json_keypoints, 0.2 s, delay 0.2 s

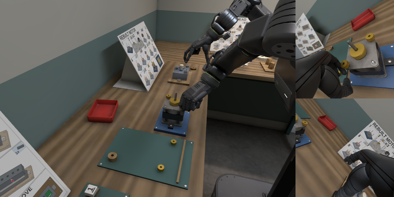R 452 -119 173, 0 0 -100, 98 18 0, 81, tips 13 -11 103, 20 88 105, 6 90 105, -8 34 56, -18 33 50. L 448 170 86, 0 0 -100, -82 -58 0, 3, tips 14 -26 90, 15 -48 92, 6 -37 62, -9 -34 56, -18 -33 50. Base. Camera 438 774 482, 22 -83 -51, -96 -27 2
{"right": {"points": [452.1, -118.7, 292.6, 402.3, -127.7, 172.7, 501.3, -109.7, 172.4], "thumb": [12.7, -10.6, 103.2], "index": [20.3, 88.0, 104.7], "middle": [5.6, 90.0, 105.2], "ring": [-8.4, 33.9, 55.7], "little": [-17.9, 32.5, 49.8]}, "left": {"points": [447.8, 170.1, 206.3, 438.5, 163.6, 86.2, 457.5, 177.0, 86.3], "thumb": [14.2, -26.4, 90.5], "index": [15.2, -47.9, 92.4], "middle": [5.6, -36.5, 62.3], "ring": [-8.6, -33.9, 55.7], "little": [-18.1, -32.5, 50.2]}, "base": [0.0, 0.0, 0.000]}

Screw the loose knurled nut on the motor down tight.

{"right": {"points": [452.4, -117.2, 292.7, 402.7, -126.1, 172.8, 501.6, -108.2, 172.6], "index": [20.5, 89.2, 104.2], "middle": [5.7, 90.0, 105.2], "ring": [-8.4, 34.0, 55.8], "little": [-17.6, 32.6, 49.2]}, "left": {"points": [487.5, 187.2, 206.5, 479.6, 181.4, 86.5, 496.0, 192.9, 86.5], "thumb": [14.4, -32.5, 90.5], "index": [16.2, -42.4, 91.4], "middle": [5.6, -36.6, 62.4], "ring": [-8.7, -33.6, 54.9], "little": [-17.4, -32.4, 49.5]}}
